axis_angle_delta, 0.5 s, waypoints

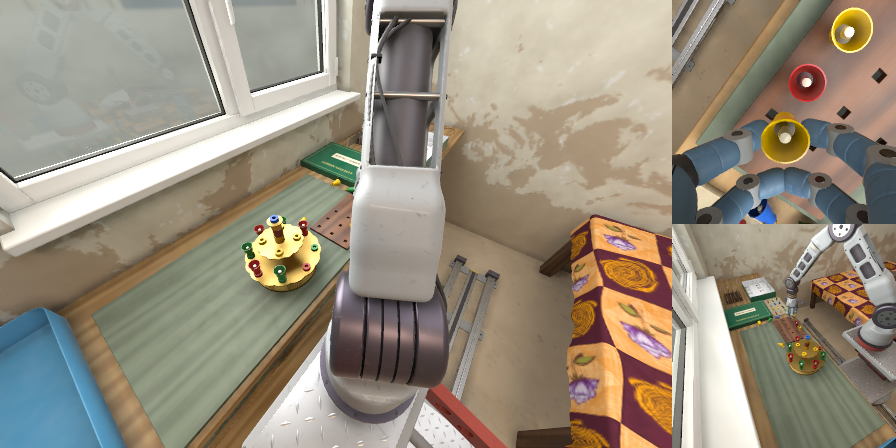R 549 -457 99, 0 0 -100, 76 65 0, 18, tips 19 -16 145, 18 18 145, -18 4 140, -18 -5 140. Base. Head -53 45. Camera 252 125 623, 43 -56 -71, -80 -60 0

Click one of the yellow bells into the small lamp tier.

position: 2.9 17.9 8.9; rotation: 0.01 0.01 -1.00 35.0; gripper: 0.3; thumb: 0.0 3.7 -2.5; index: 0.0 -5.1 -3.9; middle: 0.0 -3.7 -3.0; ring: 0.0 3.7 -2.9
base: 0.0 0.0 0.0
